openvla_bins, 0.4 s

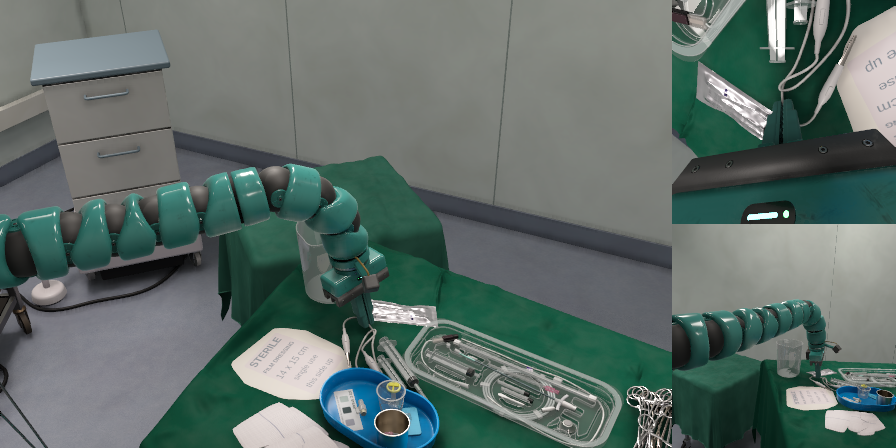R 53 170 1309, 21 83 52, -79 46 -40, 2. Camera 864, -4 -85 -53

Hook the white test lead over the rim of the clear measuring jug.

125 74 96 128 128 128 8
